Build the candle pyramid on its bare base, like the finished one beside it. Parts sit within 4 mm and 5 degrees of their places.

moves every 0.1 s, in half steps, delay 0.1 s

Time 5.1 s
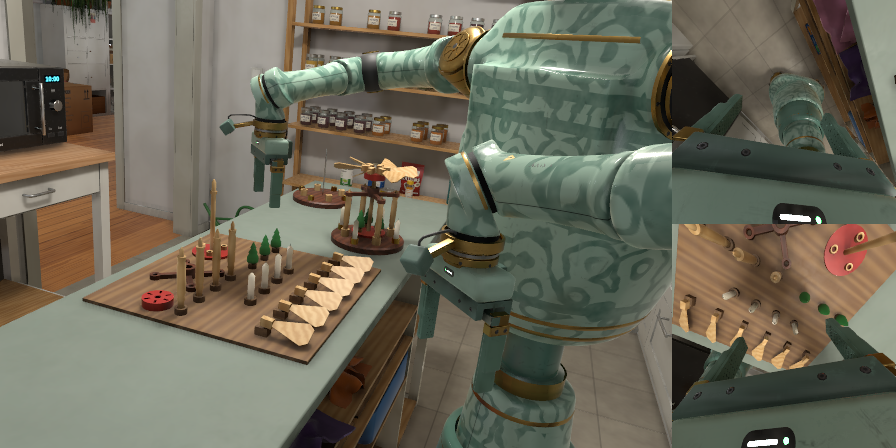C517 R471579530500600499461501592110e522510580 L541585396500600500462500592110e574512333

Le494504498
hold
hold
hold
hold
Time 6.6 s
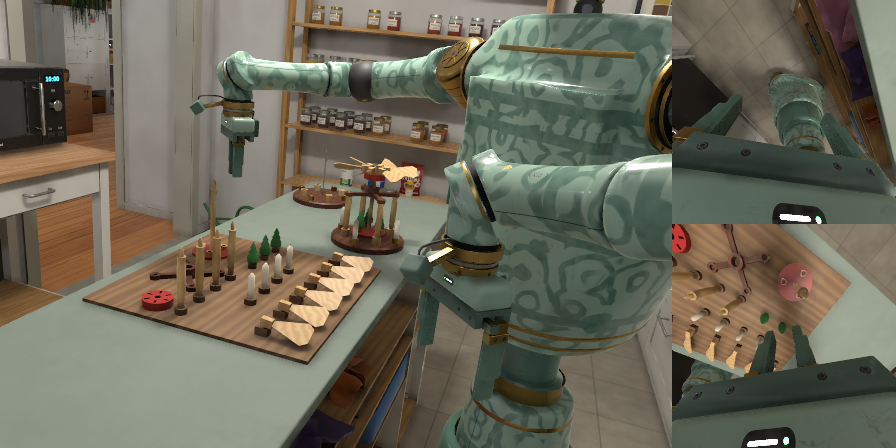C517 R448572555501600499459501591024e519516578 L542586396500600500462500592110e573514333

R443510525
R469516512
R491512503
R498504501
hold
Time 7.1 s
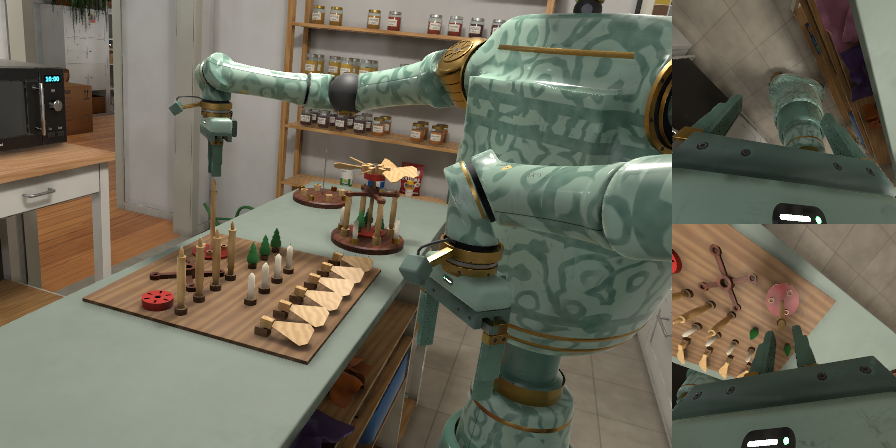C517 R438575560501600500459500591024e509523568 L542586396500600500462500592110e573514333

hold
R501508496
R502516494498500501500
R500528492
R500534494
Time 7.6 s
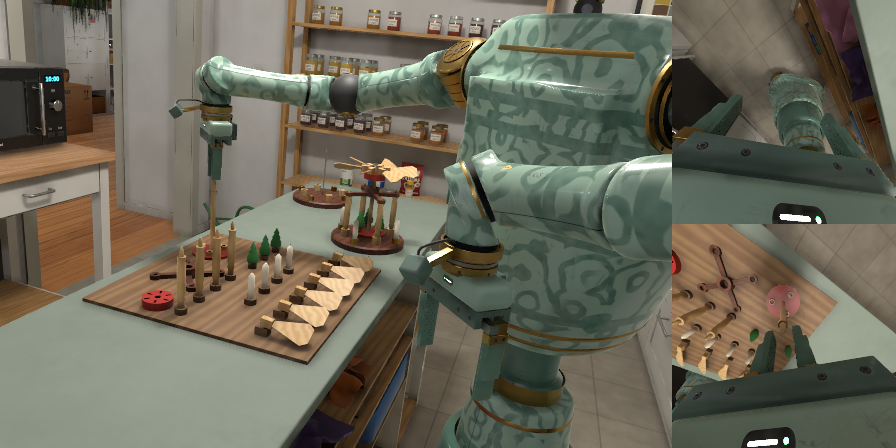C517 R438577559500600499459501591024e510524568 L542586396500600500462500592110e573514333

R501532498
R502524501
R500514500
R501506498
hold
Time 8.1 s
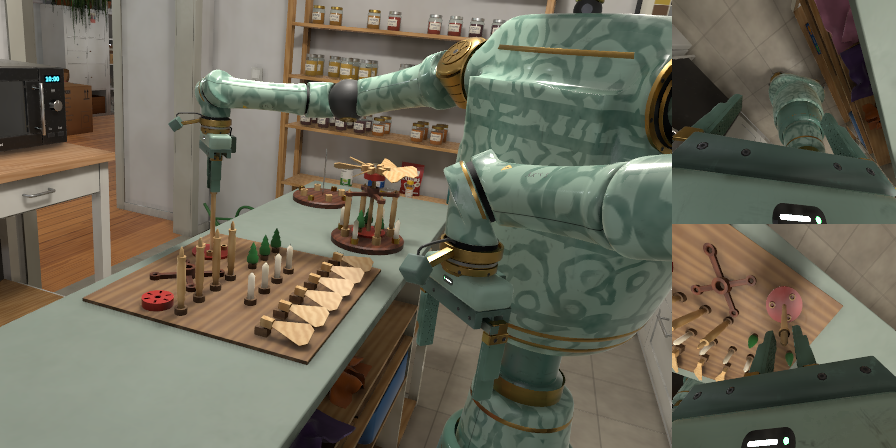C517 R437584558500600499459501591024e510527567 L542586396500600500462500592110e573514333

hold
R502498501500500500483
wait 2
R500500500
hold
R500494500
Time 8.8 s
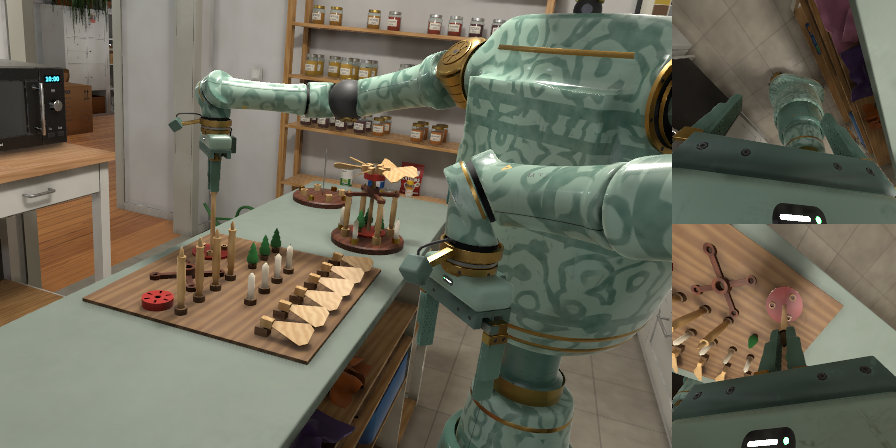C517 R437584558500600499459501591009e510527567 L542586396500600500462500592110e573514333

R500490500
R502488501
R502488501
hold
hold
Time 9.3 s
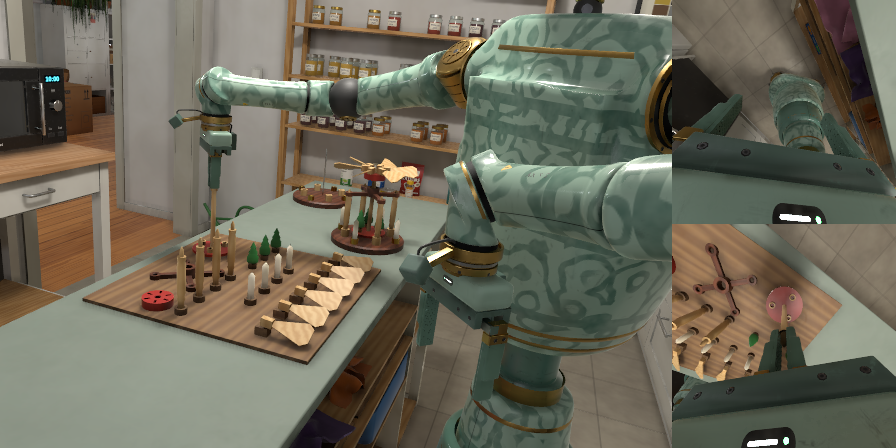C517 R438582558500600499459501591009e510526568 L542586396500600500462500592110e573514333

hold
B499499500
B497497500
B493493500
B489489500
L501498502 B486484500
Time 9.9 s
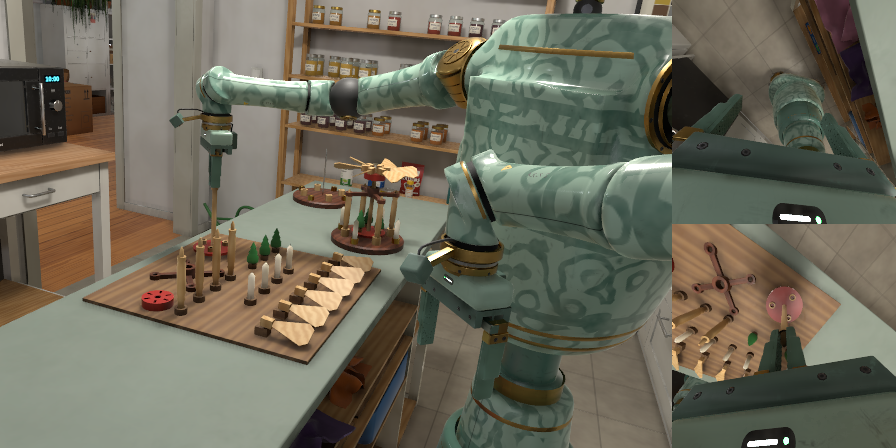C517 R438581560500600499459501591009e510526569 L542587397500600500462500592110e574514334

B483481500
B479478500
B476475500
B474472501
B471469501
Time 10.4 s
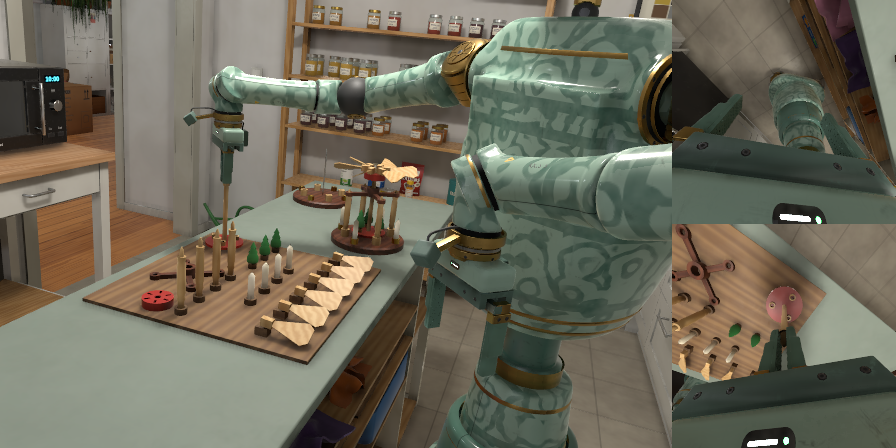C517 R443582573500600499459501591009e515526582 L547587410500600500462500592110e579514347

B469467500
B468466500
R502498501 B467465500
B466464500
B466464500
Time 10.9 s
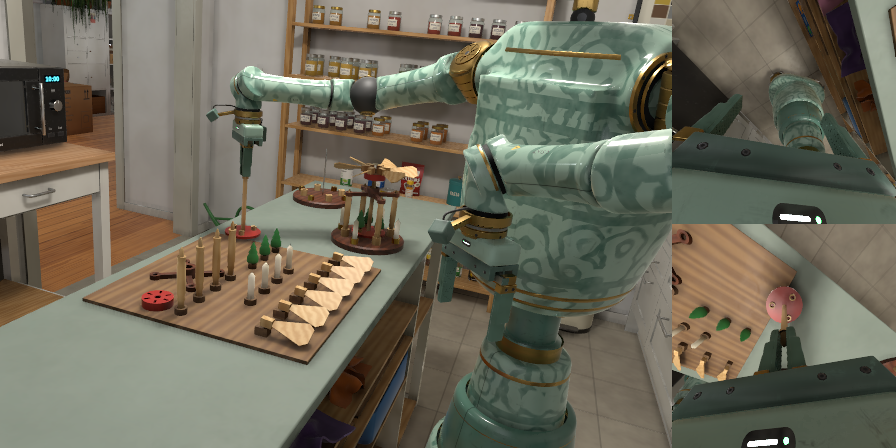C517 R451582595500600499458501591009e523526604 L555586432500600500462500592110e587514369

B466464501
B466464501
B467465500
B469467500
B471469500
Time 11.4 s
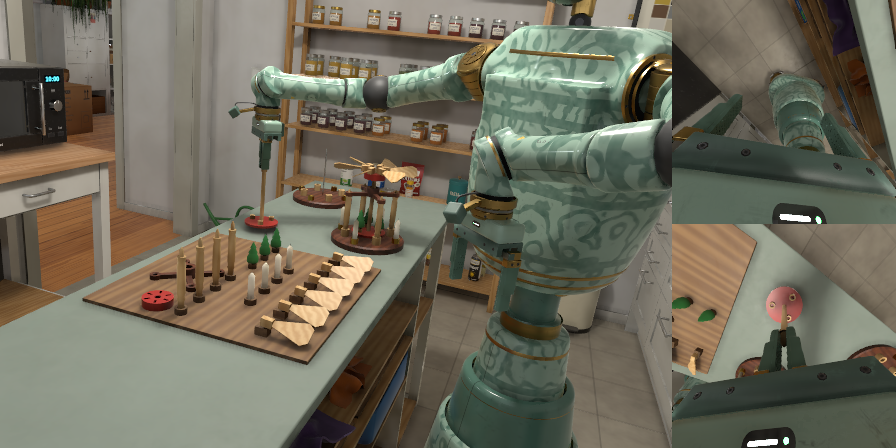C517 R460581618500600499458501591009e532526628 L565586456500600500462500592110e596514393

B473471500
B475473500
B478476500
B481480501
B484484500
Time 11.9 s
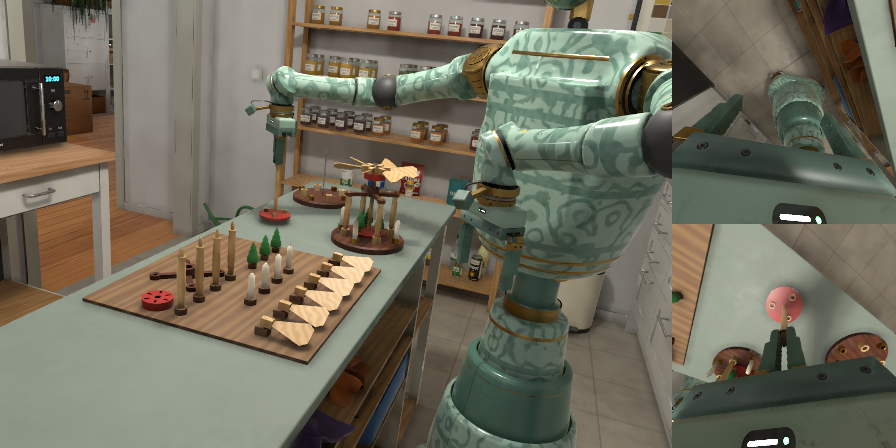C517 R467582637500600499458501591009e539526647 L572586475500600500462500592110e603514412

B488487500
B492491500
B495495500
hold
hold
